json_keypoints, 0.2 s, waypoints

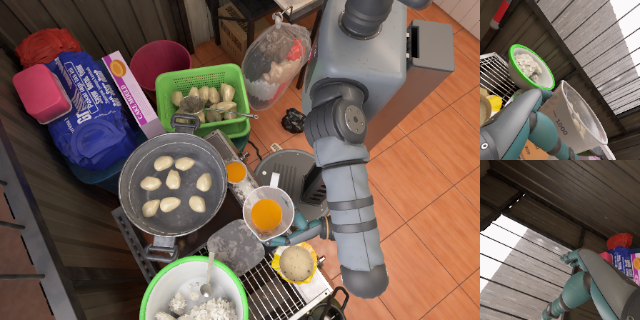R 468 -82 1340, 50 86 15, 87 -48 -10, 96, tips 15 -12 123, 21 106 124, 4 106 125, -13 107 122, -28 104 102. L 137 312 944, 89 -45 -5, -44 -89 13, 96, tips 15 18 121, 21 -111 122, 4 -105 125, -13 -103 122, -28 -97 106. Camera 183 470 1750, 7 -34 -94, -98 -20 -1
{"right": {"points": [409.0, -185.0, 1321.6, 418.1, -54.2, 1345.7, 518.9, -110.4, 1333.7], "thumb": [14.9, -12.0, 123.1], "index": [21.1, 105.6, 124.2], "middle": [3.9, 106.3, 125.3], "ring": [-12.5, 106.7, 121.6], "little": [-28.1, 104.3, 102.2]}, "left": {"points": [30.2, 365.0, 950.3, 112.1, 259.9, 951.9, 162.7, 363.1, 936.3], "thumb": [14.6, 17.5, 120.9], "index": [21.3, -111.1, 122.0], "middle": [3.6, -105.2, 125.2], "ring": [-12.6, -103.5, 121.9], "little": [-28.0, -97.4, 106.0]}}

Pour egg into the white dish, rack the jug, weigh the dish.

{"right": {"points": [408.9, -185.0, 1321.4, 418.0, -54.3, 1345.7, 518.7, -110.5, 1333.7]}, "left": {"points": [10.7, 402.5, 957.4, 104.0, 307.5, 953.6, 142.6, 416.3, 945.5], "thumb": [15.9, -13.3, 127.5], "index": [20.3, -89.1, 128.2], "middle": [4.4, -93.4, 126.1], "ring": [-12.4, -101.4, 122.4], "little": [-27.9, -96.6, 106.4]}}
